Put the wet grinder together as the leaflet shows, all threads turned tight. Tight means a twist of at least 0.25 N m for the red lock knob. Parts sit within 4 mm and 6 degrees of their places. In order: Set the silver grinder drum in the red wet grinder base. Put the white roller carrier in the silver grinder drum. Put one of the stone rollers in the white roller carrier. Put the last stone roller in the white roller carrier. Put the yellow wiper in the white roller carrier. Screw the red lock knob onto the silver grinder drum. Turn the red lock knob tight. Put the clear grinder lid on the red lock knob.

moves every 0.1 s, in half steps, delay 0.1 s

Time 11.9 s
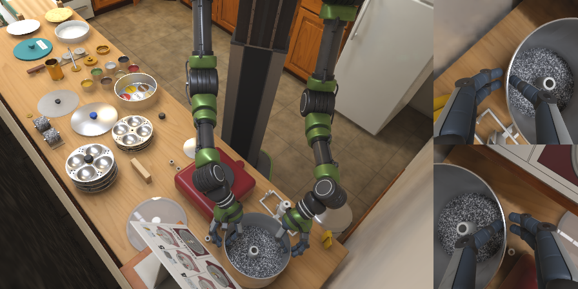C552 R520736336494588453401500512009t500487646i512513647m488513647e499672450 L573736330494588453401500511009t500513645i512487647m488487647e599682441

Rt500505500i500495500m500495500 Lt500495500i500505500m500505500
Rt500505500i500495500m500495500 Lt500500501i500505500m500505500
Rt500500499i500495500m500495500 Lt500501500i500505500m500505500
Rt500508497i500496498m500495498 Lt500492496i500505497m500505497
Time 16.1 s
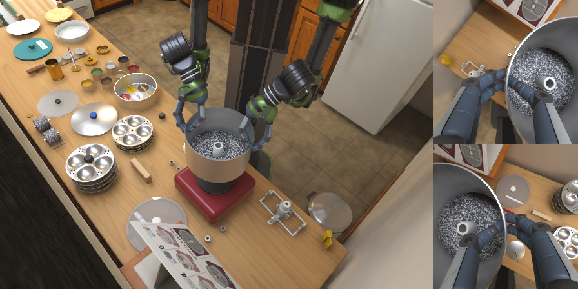C552 R488678404486588454405500530000t500493644i512506646m488507646e492691493 L538678388486588455405501530000t500508644i512495645m488494646e592689463

R501522504 L503522503503500500500
R501528504 L503526503t500471481i500522487m500523486
R501532504 L503532503
R503542506 L501542504
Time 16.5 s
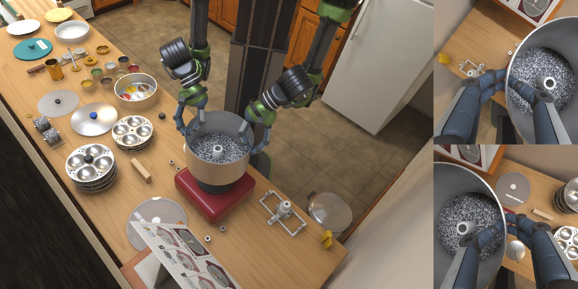C552 R488682404486588455405500530000t500493644i512506646m488507646e492691496 L538682388487589456405500530000t500508644i512495645m488494646e593690465

R501550504 L501550504
R502550507 L503548506
R501542504 L503542506
R501536504 L503534503
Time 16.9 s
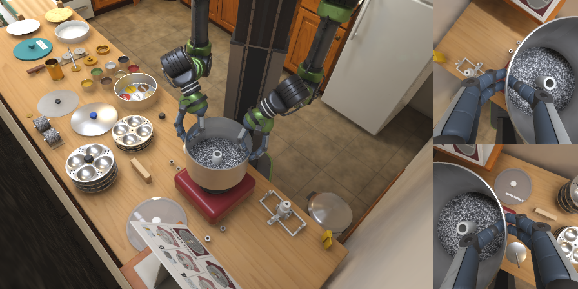C552 R488690404486588456405500530000t500493644i512506646m488507646e494692502 L538690388487589456405500530000t500508644i512495645m488494646e595691470

R501532504 L503532503
R501538504t500529481m500475485 L503538503
R501546504 L501546504
R501552504 L501552504
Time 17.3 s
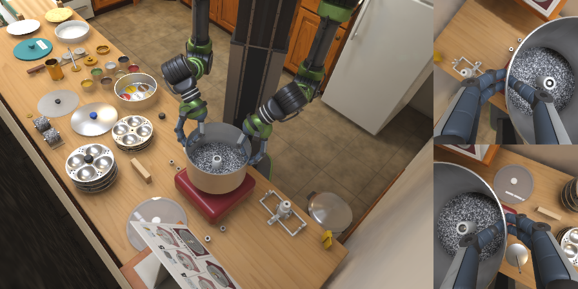C552 R488697404486588455405500530000t500493644i512506646m488507646e495692506 L538697388487589456405500530000t500508644i512495645m488494646e597691473

R501556504 L501554504
R501550504 L501550504
R500542506 L501540504
R501528504 L501530504
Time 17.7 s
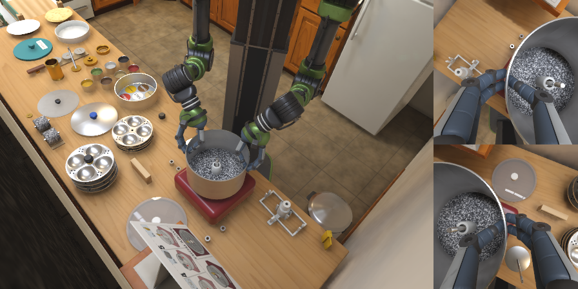C552 R488706404486588455405500530000t500493644i512506646m488507646e496692511 L538706388487589456405500530000t500508644i512495645m488494646e599692477

R501520504 L501520504
R501510504
hold
hold
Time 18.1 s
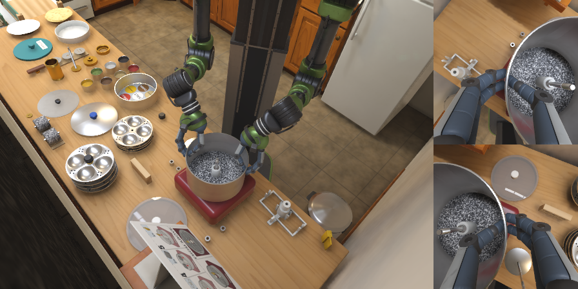C552 R488710404486588455405500530000t500493644i512506646m488507646e496692513 L538710388487589456405500530000t500508644i512495645m488494645e600692479

hold
R500506503t500516492i500488494m500486493 L501504501t500485492i500512494m500513493
Rt500499500i500499500m500499500 Lt500500501i500501500m500501500
Rt500498500i500501500m500501500 Lt500501500i500499500m500499500
Rt500498500i500503500m500503500 Lt500502500i500497500m500497500
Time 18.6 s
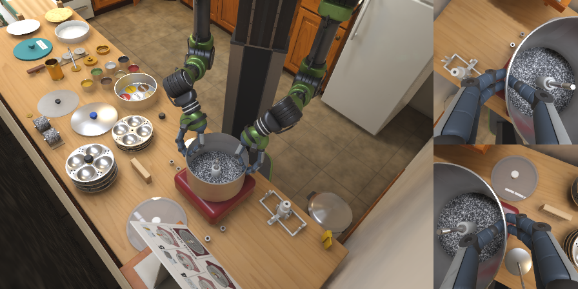C552 R488710404486588455405500530000t500492645i512507646m488508646e496692513 L538710388486589456405500530000t500509645i512494645m488494646e600692479

R501502501t500497500i500504500m500504500 Lt500503499i500497500m500496500
Rt500493500i500509500m500508500 Lt500508500i500491500m500491500
Rt500488500i500511500m500510500 Lt500512500i500488500m500488500
Rt500491500m500509500 L501498504t500509501i500489501m500490501
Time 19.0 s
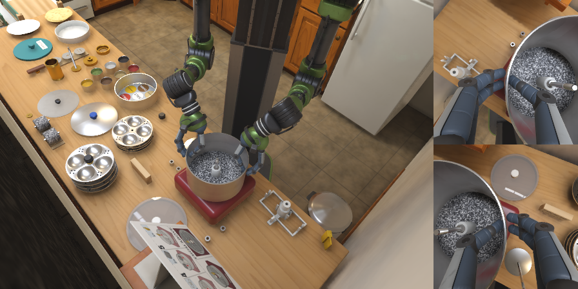C552 R488711404486588455405500530007t500487645i512511646m488512646e496692513 L538711388486589456405500530006t500513645i512490646m488489646e600692479

hold
Ri500503501
hold
hold
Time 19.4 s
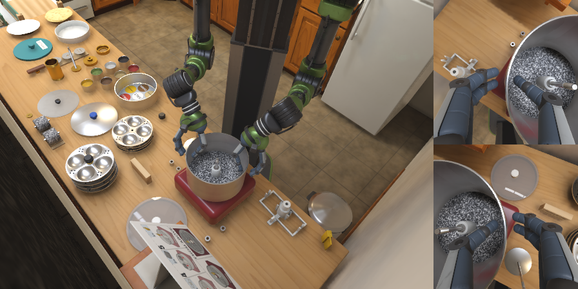C552 R489711404486588455405500530025t500478645i512521647m488521646e496692513 L538711388486589456405500530025t500522645i512479647m488479647e600692479

hold
R500482503 L500484503t500504500i500496500m500496500
R500462503 L500466503t500508500i500492500m500492500
R500430503 L501436501m500492500
R494410503499502499500 L504412499501498501500t500505500i500495500
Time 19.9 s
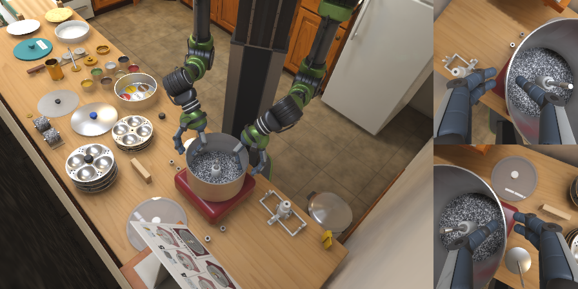C552 R488708404486588455405500530025t500478645i512521647m488521646e496692513 L538708389486589456405500530035t500527646i512475647m488475647e600692479

R475412509500504497500 L520412491507492504500
R447436518504508496500 L541432484517486505500
R410478532510516496500 L572474472527476504500
R379516541514522494500 L597518460535468501500
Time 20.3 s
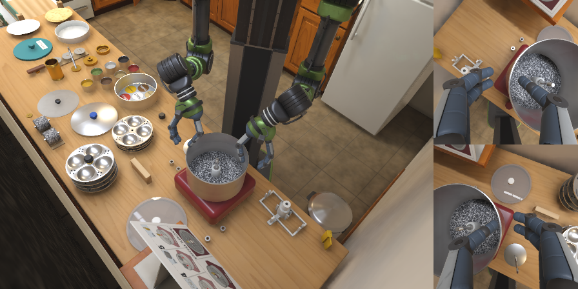C552 R484696405486589456405501532025t500478645i512521647m488521646e495692507 L542696387487591460403497525042t500530646i512471647m488471647e597691473

R358546549514528494500 L614560454538464498500
R351562553513532493500 L620590454540464497500
R352570554511532491500 L618610459538464495500
R365568553510530493500 L613622462535466492500
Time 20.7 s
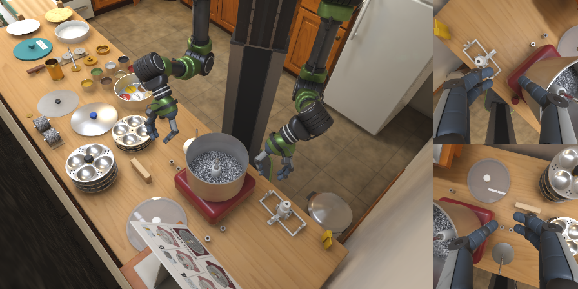C552 R462702413484592465411502546025t500478645i512521647m488521646e494692506 L559705380493597478400494506042t500530646i512471647m488471647e598690467

R392556543506524494500 L600624466532470492500
R423540531503518497500 L584618473527476493500
R456522519 L561596484523482494500
R479510510501506501500 L539570491515488496500
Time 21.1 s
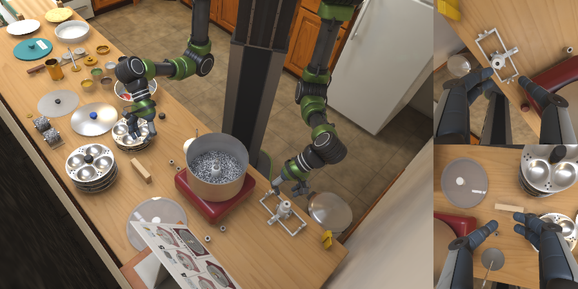C552 R445711419484594470418504557025t500478645i512521647m488521646e493692506 L574725375498600495401498489042t500530646i512471647m488471647e600690464

L520540497
hold
hold
L501502501
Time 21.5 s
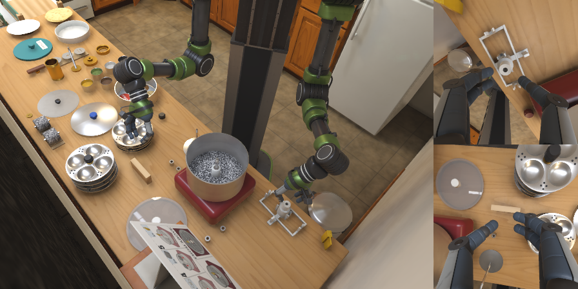C552 R443712420483594471419503558025t500478645i512521647m488521646e493692506 L578732374500600500401500485042t500530646i512471647m488471647e601689462

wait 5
L500498503
hold
hold
L500514503
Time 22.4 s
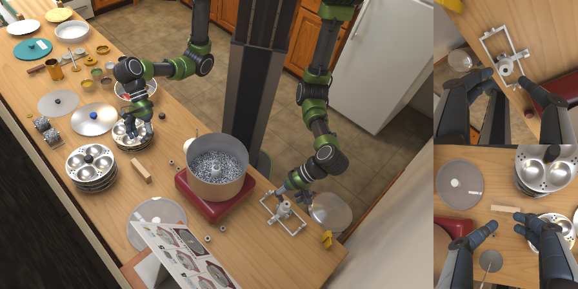C552 R443712420483594471419503558025t500478645i512521647m488521646e493692505 L578732374500600500401500485042t500530646i512471647m488471647e601689462

L501532501
L501552501
R501498501 L501562501
L500558503
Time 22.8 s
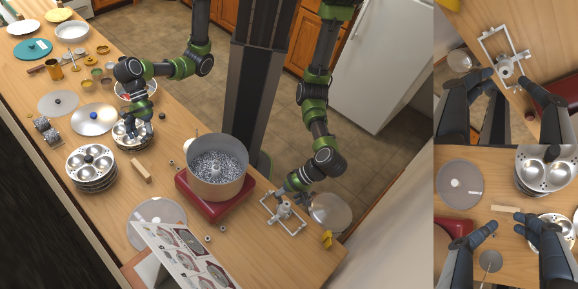C552 R443712420483594471419503558025t500478645i512521647m488521646e493692505 L578736374500600500401500486042t500530646i512471647m488471647e601690462

L500548503
L500530503500500500500
hold
hold
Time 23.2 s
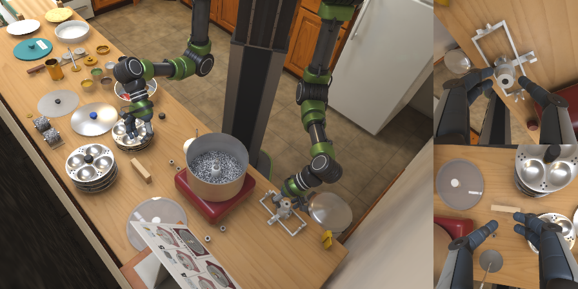C552 R443712419483594471419503558025t500478645i512521647m488521646e493692505 L578744374500600500401500486042t500530646i512471647m488471647e601690463

hold
hold
Lt500495500i500505500m500505500
hold
Lt500495500i500505500m500506500
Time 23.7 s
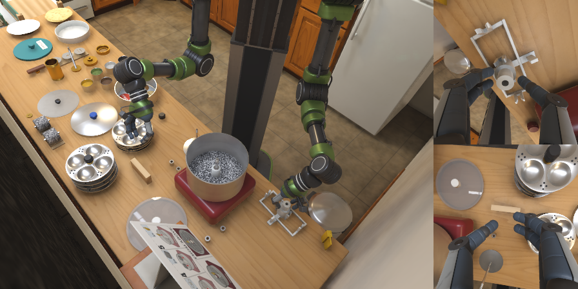C552 R443712419483594471419503558025t500478645i512521647m488521646e493692505 L578745374500600500401500485038t500528646i512473647m488473647e601690463

Lt500495500i500505500m500506500
Lt500495500i500505500m500505500
Lt500495500i500505500m500506500
Lt500495500i500505500m500506500
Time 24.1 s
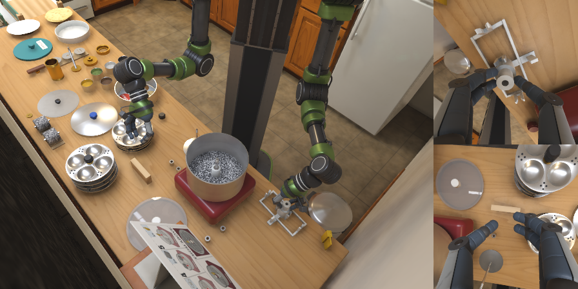C552 R443712419483594471419503558025t500478645i512521647m488521646e493692505 L578745374500600500401500485025t500522646i512479647m488479647e601690463

Lt500495500i500505500m500506500
Lt500500499i500505500m500501500
Lt500498499i500501499m500502499
Lt500486494i500509496m500512495
Lt500474488i500518492m500520491
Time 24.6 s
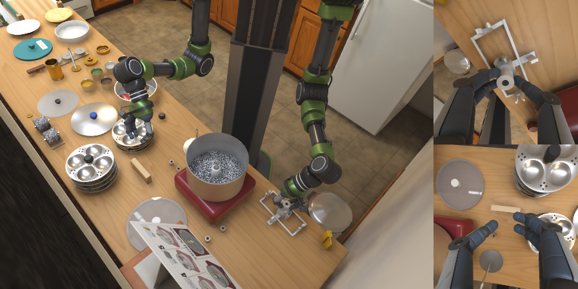C552 R443712419483594471419503558025t500478645i512521647m488521646e493692505 L578745374500600500401500485021t500521646i512483647m488482647e601690463

L501498501m500520492
hold
L501492501t500478490i500518493
L501480501
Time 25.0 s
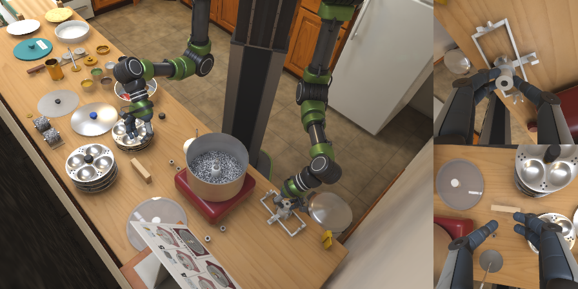C552 R443712419483594471419503558025t500478645i512521647m488521646e493692505 L578745374500600500401500485016t500517644i512484646m488484646e601690463

L501456501
L501426501
L499394501500498500500
L499370501500496500500t500475488i500521491m500522491
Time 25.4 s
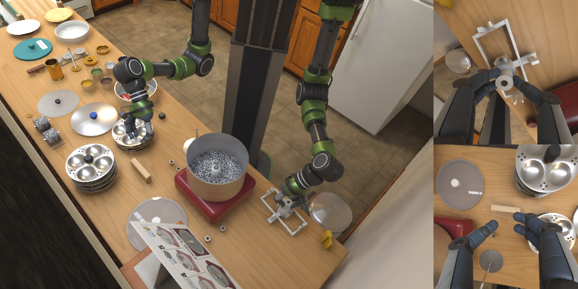C552 R443712419483594471419503558025t500478645i512521647m488521646e493692505 L578740374500600500401500486016t500517644i512484646m488484646e601690463

L493354502500492500500t500472486i500523490m500524489
L483342503503488500500t500469483i500526488m500527487
L469336503503484500500
L456334505500482500500
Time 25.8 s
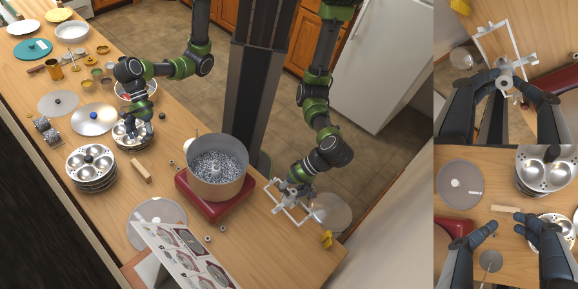C552 R443712419483594471419503558025t500478645i512521647m488521646e493692505 L577718374500600500402500482015t500516644i512484646m488484646e601689459

L442340511499484501500
L425348517499486501500
L403368528500490503500
L380394540500496503500
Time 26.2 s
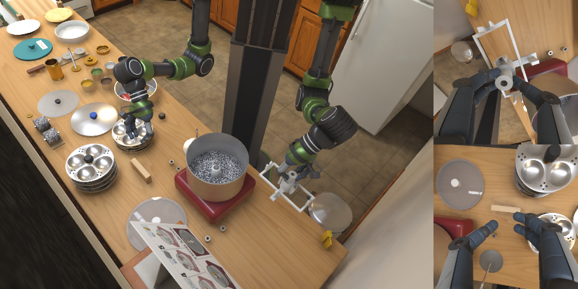C552 R443712419483594471419503558025t500478645i512521647m488521646e493692505 L569693374500600500404500473015t500516644i512484646m488484646e597686450

L362424550501502501500
L351450559501508501500
L344472563500510500500
L343488567500510500500
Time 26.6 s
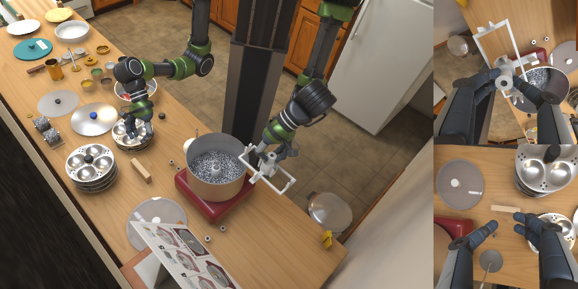C552 R443712419483594471419503558025t500478645i512521647m488521646e493692505 L549679381499600500404500473015t500516644i512484646m488484646e588683445

L348502567
L361516563
L386526551
L419530538t500471484i500526487
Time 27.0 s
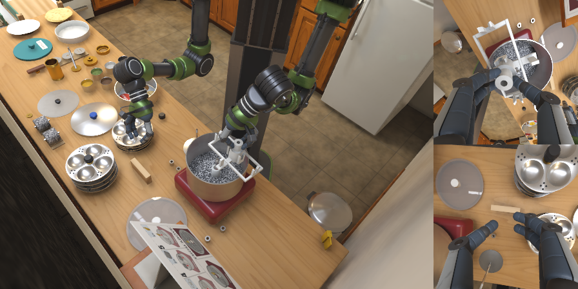C552 R443712420483594471419503558025t500478645i512521647m488521646e493692506 L524679391500600500403500477015t500516644i512484646m488484646e578681447

L452524523500498500500
L479514513
hold
hold
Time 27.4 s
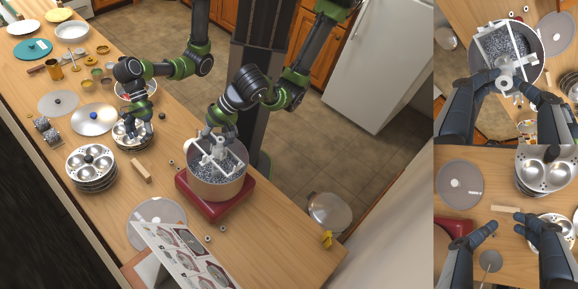C552 R443712420483594471419503558025t500478645i512521647m488521646e493692505 L513683395501600500403501476015t500516644i512484646m488484646e574681450

L501500504500500503500
hold
hold
hold
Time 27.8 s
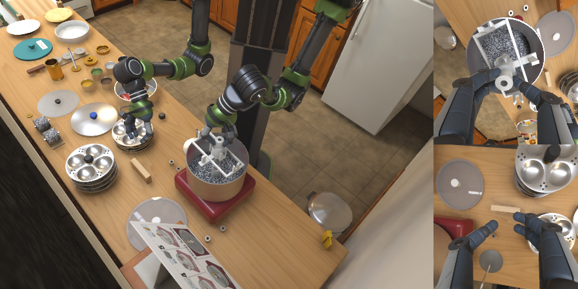C552 R443712419483594471419503558025t500478645i512521647m488521646e493692505 L513683396500600500403500476015t500516644i512484646m488484646e574682451

L501508501501494496500
L499522501503490491500
L499544501503490491500
L500562503
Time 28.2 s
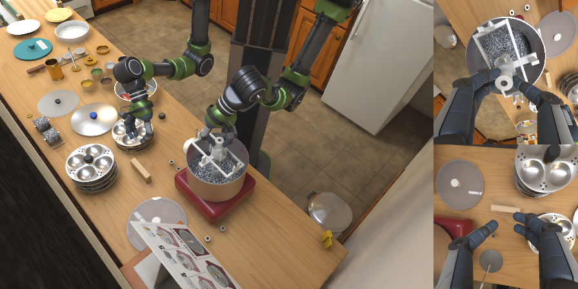C552 R443712419483594471419503558025t500478645i512521647m488521646e493692505 L513685396501600501403502474015t500516644i512484646m488484646e574682451

L503576503
L503578503
L504570501
L503558503
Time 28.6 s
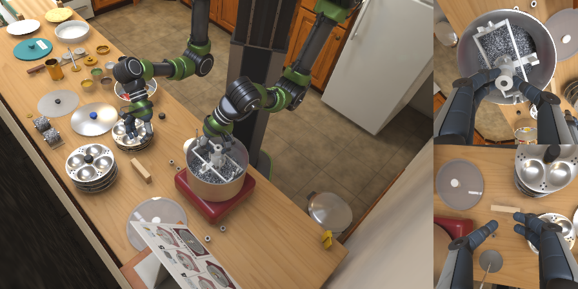C552 R443712419483594471419503558025t500478645i512521647m488521646e493692505 L513696396504600502404504471015t500516644i512484646m488484646e577684455

L503550503
L501546501
L501546501
L501544501
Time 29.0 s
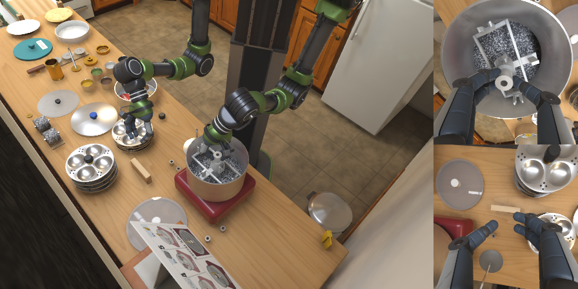C552 R443712419483594471419503558025t500478645i512521647m488521646e493692505 L513705396504600502404504471015t500516644i512484646m488484646e580686458

L503540503
L503536503
L503524503
hold
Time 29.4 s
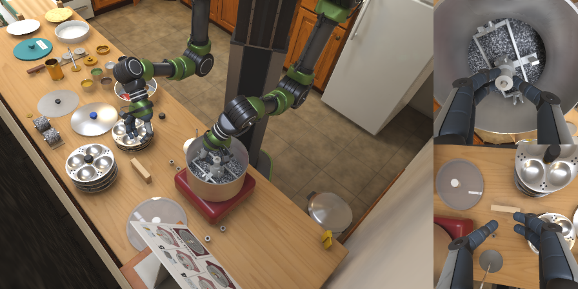C552 R443712419483594471419503558025t500478645i512521647m488521646e493692505 L513712396504600502404504471015t500516644i512484646m488484646e581687460

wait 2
Lt500478490i500521491m500521491
Lt500492497i500507497m500508497
Lt500501500i500499500m500499500
Lt500502500i500498500m500498500
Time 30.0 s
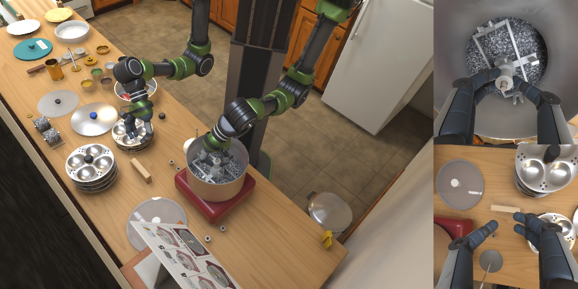C552 R443712420483594471419503558025t500478645i512521647m488521646e493692505 L513713396504600502404504471017t500518644i512484646m488483646e582687460

Lt500503500i500497500m500497500
Lt500503500i500496500m500496500
Lt500508501i500492500m500491500
Lm500493500
R503498503 Lt500504501m500496500
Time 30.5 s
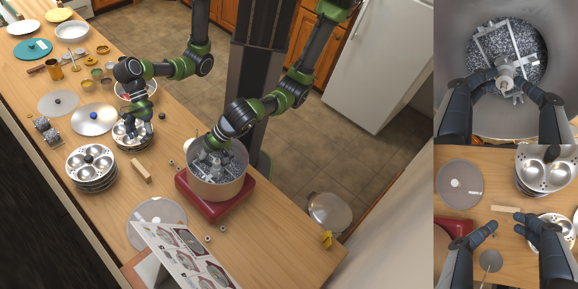C552 R443712419483594471419503558025t500478645i512521647m488521646e493692505 L513713396504600502404504471030t500524645i512477646m488476647e582687460

Li500498500
hold
hold
Lt500501500
L503500500
hold
hold
L504498501
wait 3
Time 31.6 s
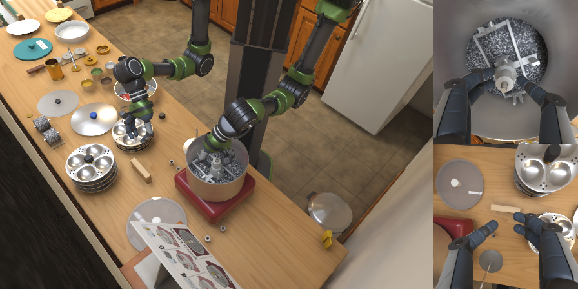C552 R443712420483594471419503558025t500478645i512521647m488521646e493692506 L513713396504600502404504471036t500527646i512474646m488474647e582687460

R490506504501494504500t500495501i500505500m500505501 L501484501
R473514510503484511500t500487501i500513500m500513501 L501466501
R444528521505468521500t500479500i500521499m500521500 L501432501
R417542531508454532500t500481500i500519500m500519500 L503404503500502500500
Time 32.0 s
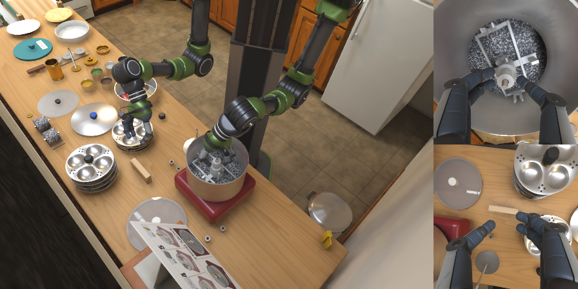C552 R441713420481594471416500554041t500470646i512528647m488528647e493692505 L513711396504600502404504471036t500527646i512474646m488474647e582687460

R389554540508438541500 L514392505494514503500
R371560547509428548500 L531398511489528509500
R361558552509420554500 L568422522482544510500
R358552554511416558500 L605450535478554512500
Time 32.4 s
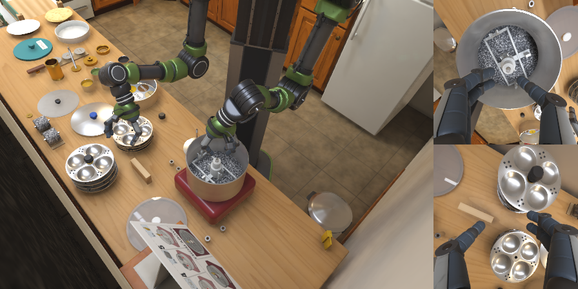C552 R423722426471590466405479524071t500455646i512544647m488544647e488691502 L515695396501600498402501479036t500527646i512474646m488474647e579685457

R359540556514412558500 L638482545473558510500
R361528554519408558500 L656510551472558509500
R362516556525402552500 L659542551472552509500
R361506557532398545500 L649566550473544507500
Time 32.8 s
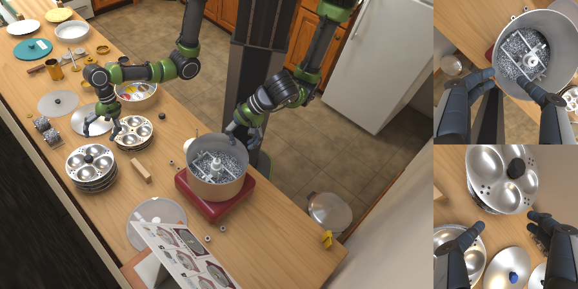C552 R400728434463582456416450478072t500455646i512544647m488544647e480690499 L536692402493599484401494511037t500527646i512474646m488474647e591690466

R359496561539394535500 L627588545475536506500
R357486567543392525500 L602596538479528505500
R353474574543392519500 L573586529483520503500
R351464581541392515500 L548566519487512502500
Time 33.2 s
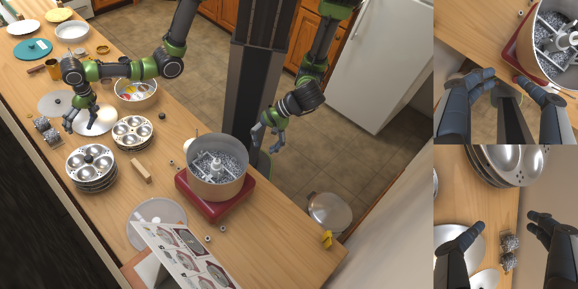C552 R378728443474584453454446429072t500455646i512544647m488544647e464686493 L555705408485595474405493531037t500527646i512474646m488474647e604692489

R351456584534394516500 L527540512
R353450586529394519500
R354446587522394524500
R357444587517396528500
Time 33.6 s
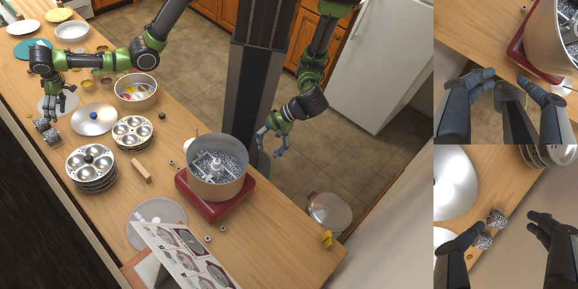C552 R355723456493591458507459409072t500455646i512544647m488544647e444675490 L559712410483594470406494535037t500527646i512474646m488474647e607690499

R364446583515402531500
R378448574512412531500
R405458558509432528500
R431468542506452523500
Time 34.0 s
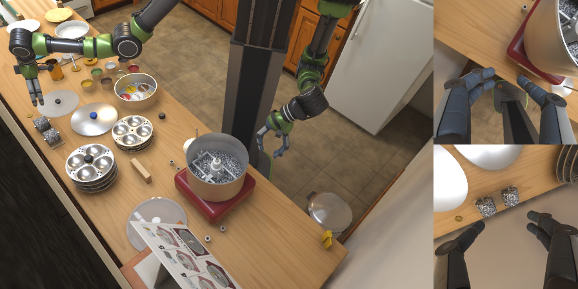C552 R334715469501593463557469424072t500455646i512544647m488544647e429664493 L560712410483594470406494535037t500527646i512474646m488474647e607690499

R461480523
hold
R494492503501496504500
hold
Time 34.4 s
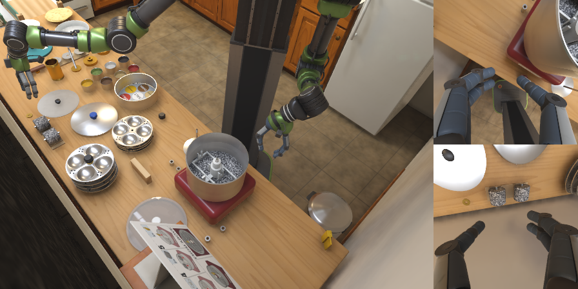C552 R327712473500594465570475433072t500455646i512544647m488544647e425660495 L560712410483594470406494535037t500527646i512474646m488474647e607690499

hold
hold
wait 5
R504502501 L503504500
R504514501e500516500 L503516500e500518500
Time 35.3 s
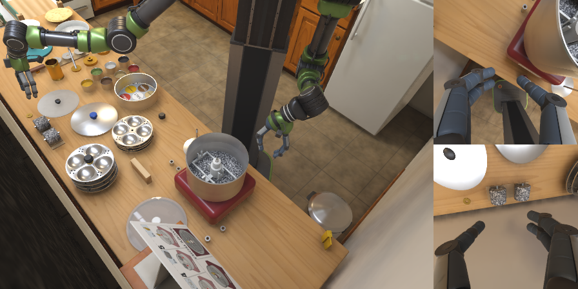C552 R327712473499594466570476433072t500455646i512544647m488544647e425660495 L560712410483594470406494535037t500527646i512474646m488474647e607690499

R504532501e500534500 L501534501e500534500
R503552500e500548500 L503552503e501548501
R503560500e497554500 L501562501e500554503
R503562500e497554500 L501564501e500556503
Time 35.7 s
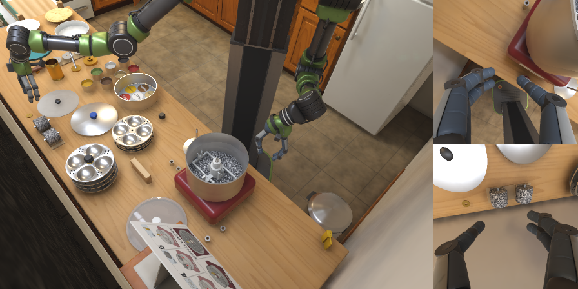C552 R327718472499594466570476433072t500455646i512544647m488544647e425664495 L560718410483594470406494535037t500527646i512474646m488474647e607694499

R501558501e499554501 L501560501e501556501
R503550503e499554501 L503552503e500556500
R503538503e497552500 L504540501e499556496
hold
